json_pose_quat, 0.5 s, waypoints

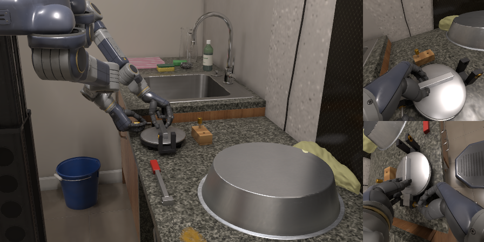R 304 319 44, 84 42 -35, 8 -74 -67, 0, tips 17 40 123, 23 50 124, 8 55 125, -10 43 55, -22 42 51. L 372 249 58, 3 -43 -90, -100 -7 0, 18, tips 15 -30 124, 24 -62 126, 6 -63 125, -10 -40 66, -21 -39 60. Base. Camera 215 -1152 617, 15 92 -36, 99 -16 1
{"right": {"position": [0.304, 0.319, 0.044], "rotation": [0.335, -0.811, 0.138, -0.459], "gripper": 0.000, "thumb": [0.017, 0.040, 0.123], "index": [0.023, 0.050, 0.124], "middle": [0.008, 0.055, 0.125], "ring": [-0.010, 0.043, 0.055], "little": [-0.022, 0.042, 0.051]}, "left": {"position": [0.372, 0.249, 0.058], "rotation": [0.151, 0.712, -0.666, 0.164], "gripper": 0.018, "thumb": [0.015, -0.030, 0.124], "index": [0.024, -0.062, 0.126], "middle": [0.006, -0.063, 0.125], "ring": [-0.010, -0.040, 0.066], "little": [-0.021, -0.039, 0.060]}, "base": [0.000, 0.000, 0.000]}

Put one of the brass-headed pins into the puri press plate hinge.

{"right": {"thumb": [0.016, 0.055, 0.117], "index": [0.022, 0.045, 0.122], "middle": [0.006, 0.043, 0.119]}, "left": {"position": [0.371, 0.250, 0.058], "rotation": [0.152, 0.709, -0.669, 0.163], "gripper": 0.000, "thumb": [0.017, -0.047, 0.119], "index": [0.022, -0.052, 0.123], "middle": [0.006, -0.053, 0.122], "ring": [-0.010, -0.040, 0.063], "little": [-0.021, -0.039, 0.057]}}
